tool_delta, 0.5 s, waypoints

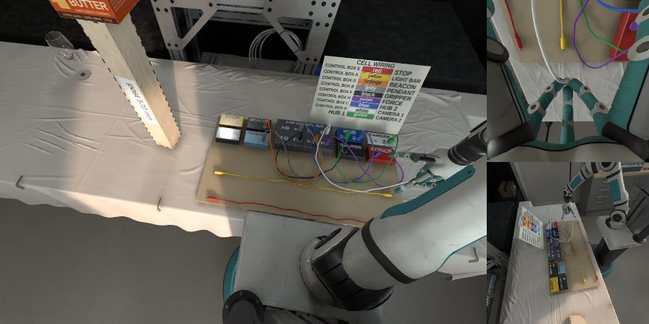R 612 699 309, 0 100 0, 89 0 45, 80, tips 0 -118 127, 112 -37 129, 7 7 147, -9 13 147, -12 -6 149. Base. Camera 870, 0 88 47, 100 0 0

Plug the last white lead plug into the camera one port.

R448430573496497500485t500500500i500500500m491491493r500500500l511506494 B500500500
